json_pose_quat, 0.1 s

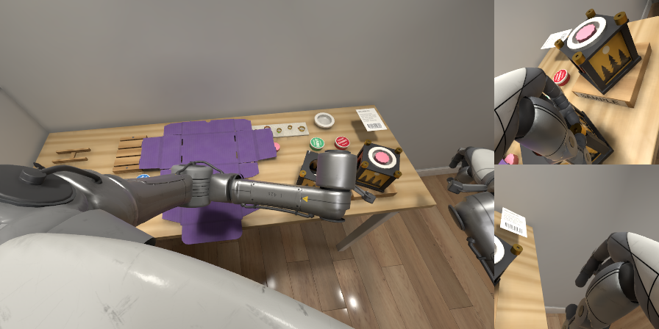R 625 -336 993, 30 -5 -95, 95 0 31, 14, tips 16 29 122, 18 72 124, 7 47 80, -11 43 71. L 531 -72 906, 0 0 -100, -99 17 0, 4, tips 17 -37 122, 18 -67 124, 7 -47 79, -11 -43 70. Base. Head 24 56. Camera 120 27 1508, 51 23 -83, 40 -92 0
{"right": {"position": [0.625, -0.336, 0.993], "rotation": [0.129, 0.700, 0.697, 0.090], "gripper": 0.014, "thumb": [0.016, 0.029, 0.122], "index": [0.018, 0.072, 0.124], "middle": [0.007, 0.047, 0.080], "ring": [-0.011, 0.043, 0.071]}, "left": {"position": [0.531, -0.072, 0.906], "rotation": [0.000, -0.644, 0.765, -0.001], "gripper": 0.004, "thumb": [0.017, -0.037, 0.122], "index": [0.018, -0.067, 0.124], "middle": [0.007, -0.047, 0.079], "ring": [-0.011, -0.043, 0.070]}, "base": [0.000, 0.000, 0.000], "head": [0.415, 0.977]}

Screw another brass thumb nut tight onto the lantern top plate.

{"right": {"thumb": [0.016, 0.030, 0.123]}, "left": {"position": [0.531, -0.072, 0.907], "rotation": [0.000, -0.599, 0.800, 0.000], "gripper": 0.000, "thumb": [0.018, -0.046, 0.119], "index": [0.020, -0.056, 0.120], "middle": [0.007, -0.047, 0.076], "ring": [-0.011, -0.043, 0.067]}, "head": [0.413, 0.977]}
